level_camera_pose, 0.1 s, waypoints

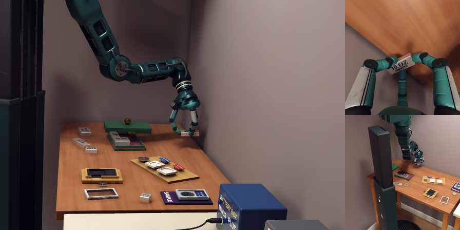R 94 465 1870, 12 99 6, -46 0 89, 34, tips 0 -21 152, 28 16 151, -19 11 152. Base. Camera 1393, 2 21 98, 100 -7 0
R523616717512599506454500589034t500500500i500500500m500500500 B500500500

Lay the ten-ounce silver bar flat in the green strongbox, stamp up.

R520610722529594517485487598019t499530482i472483485m533476473 B501500500
